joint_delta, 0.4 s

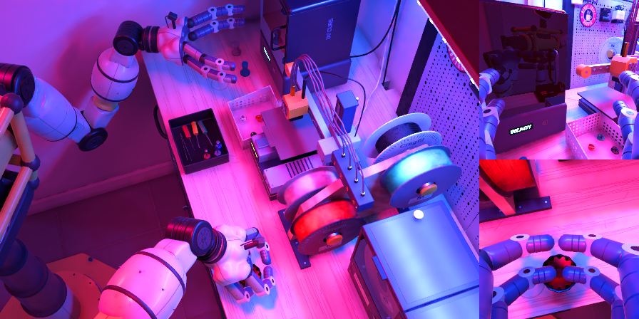R joints 111 14 -109 92 -98 60 -27, 826 39 77, 47 17 -87, 34 -94 0, 5, tips 29 -19 208, 29 12 208, -29 18 211, -29 -18 211. L joints 3 17 46 141 46 -64 80, 611 686 248, 99 10 3, 10 -100 0, 202, tips 29 117 235, 29 -117 235, -29 -117 235, -29 117 235. Torso joints 588. Camera 933 -525 1622, -13 50 -86, 98 22 -3

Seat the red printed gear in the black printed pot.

R500500500501500500500504t500498501i500504501m500497498r500503498 Li500500500m500500500r500500500
